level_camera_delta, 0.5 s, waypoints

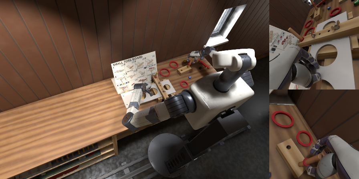R 624 1229 1151, 0 100 -1, -81 1 59, 32, tips 15 23 124, 24 71 125, 6 71 125, -10 40 66, -21 39 60. L 187 1282 827, 6 99 9, -59 11 -80, 14, tips 15 -32 124, 21 -61 126, 4 -61 125, -13 -62 122, -27 -64 109. Base. Camera 1362, 5 84 55, 100 -6 0

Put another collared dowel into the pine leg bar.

R500519501501499500501t500500500i500499500m500500500r500500500l500500500 L500509498500500500507t498506502i500499500m500500499r500500500l500500500 B500500500
